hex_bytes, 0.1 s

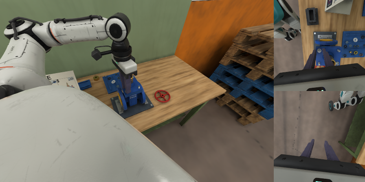R 650 203 -219, 0 100 0, -44 0 90, 45. L -52 336 312, 0 100 0, -54 0 84, 29. Base. Head 40 49. Camera 1331, 0 75 66, 100 0 0

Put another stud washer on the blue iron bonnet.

800800800800800800A5183586A73D800800800C5D800800800800800
